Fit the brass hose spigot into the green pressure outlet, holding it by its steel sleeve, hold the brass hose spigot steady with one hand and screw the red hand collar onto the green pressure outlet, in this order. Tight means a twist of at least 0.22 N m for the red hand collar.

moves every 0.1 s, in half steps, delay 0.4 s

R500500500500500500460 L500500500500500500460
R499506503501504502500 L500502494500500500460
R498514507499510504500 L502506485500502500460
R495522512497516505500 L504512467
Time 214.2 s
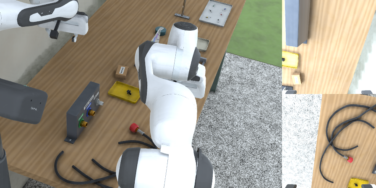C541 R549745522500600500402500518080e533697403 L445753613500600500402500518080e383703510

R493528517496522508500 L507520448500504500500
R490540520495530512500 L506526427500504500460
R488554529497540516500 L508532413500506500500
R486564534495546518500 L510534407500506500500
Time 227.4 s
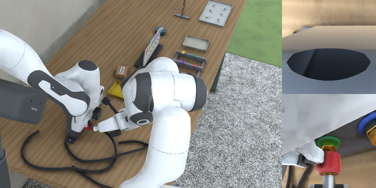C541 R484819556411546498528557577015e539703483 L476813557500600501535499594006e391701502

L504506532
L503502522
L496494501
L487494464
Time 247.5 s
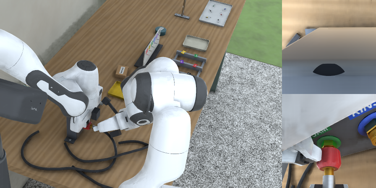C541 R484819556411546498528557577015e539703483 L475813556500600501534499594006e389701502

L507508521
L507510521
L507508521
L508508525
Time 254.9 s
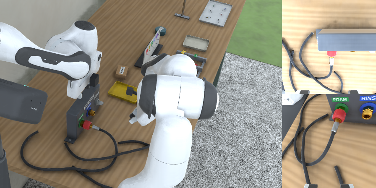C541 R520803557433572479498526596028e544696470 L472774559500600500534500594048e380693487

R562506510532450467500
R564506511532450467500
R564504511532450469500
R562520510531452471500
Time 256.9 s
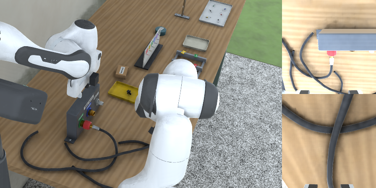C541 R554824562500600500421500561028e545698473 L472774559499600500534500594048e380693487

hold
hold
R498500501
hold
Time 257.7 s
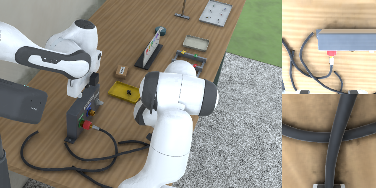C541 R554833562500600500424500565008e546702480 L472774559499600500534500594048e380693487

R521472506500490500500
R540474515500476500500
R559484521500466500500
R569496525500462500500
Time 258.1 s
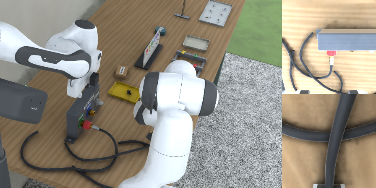C541 R554832562500600500424500564008e546701479 L472774559499600500534500594048e380693487

R568506523500464500500
R559512521502470499500
R533518513502482499500
R511522503500492500520
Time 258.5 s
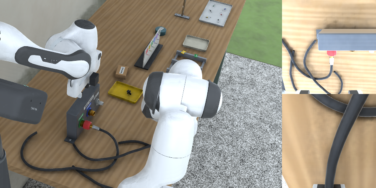C541 R563828566500600500412500548008e548701478 L472774559499600500534500594048e380693487

R500514500 L500500500
hold
hold
L500500500
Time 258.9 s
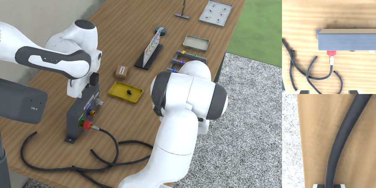C541 R574831569499600500405499530008e554704482 L472774559499600500534500594048e380693487

hold
hold
R500492500
R500480500
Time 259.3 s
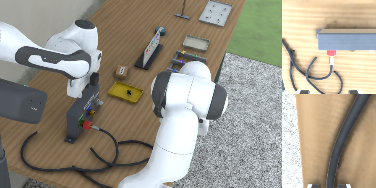C541 R574832569500600500404500530028e554705483 L472774559499600500534500594048e380693487

R500460500
R500446500
R500428500
R500418500
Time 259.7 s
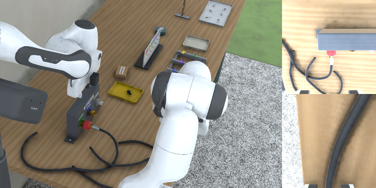C541 R574831569500600500404500530028e554705483 L472774559499600500534500594048e380693487

R500420500
R500436500
R500458500
R501474502
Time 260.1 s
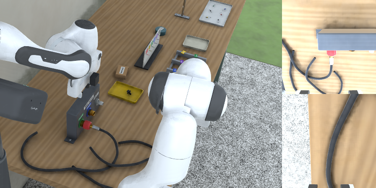C541 R574818569500600500405500530028e551700476 L472774559499600500534500594048e380693487

R501488502
hold
hold
hold
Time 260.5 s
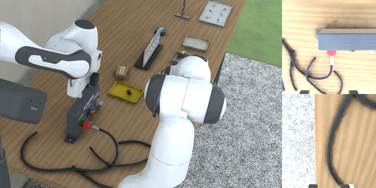C541 R573805569500600500404500530028e549696469 L472774559499600500534500594048e380693487

hold
hold
hold
hold
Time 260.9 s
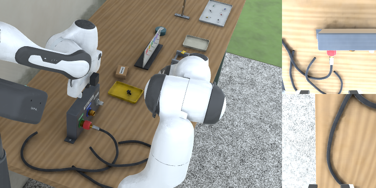C541 R574804569500600500404500530028e548696468 L472774559499600500534500594048e380693487

hold
hold
hold
hold
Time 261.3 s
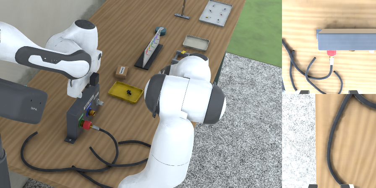C541 R574804569500600500404500530028e548696468 L472774559499600500534500594048e380693487

hold
hold
hold
hold
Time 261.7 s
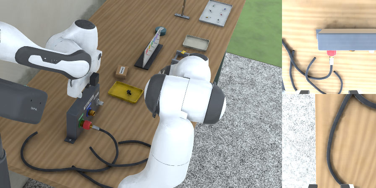C541 R574804569500600500404500530028e548696468 L472774559499600500534500594048e380693487

done
